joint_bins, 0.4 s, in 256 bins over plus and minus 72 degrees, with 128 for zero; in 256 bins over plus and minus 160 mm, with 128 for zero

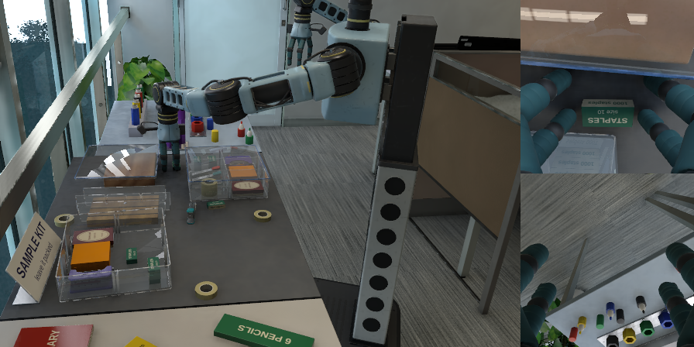R joints 118 107 -89 135 105 -115 -49, 271 -389 1061, 0 0 -100, 17 98 0, 90, tips 19 -53 131, 19 53 131, -19 53 131, -19 -53 131. L joints 72 20 -84 62 -105 82 -20, 567 123 819, 0 0 -100, 46 -89 0, 55, tips 19 36 131, 19 -35 131, -19 -35 131, -19 35 131. Torso joints 682. Base. Camera -32 1424 1451, 21 -88 -42, -97 -25 4

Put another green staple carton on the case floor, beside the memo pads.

128 128 128 128 128 128 128 206 128 128 128 128 128 128 128 128 128 128 128 128 128 128 128 128 128 128 128 122 128 126 128 128 130 128 128 130 128 128 126 128 128 128 128 128
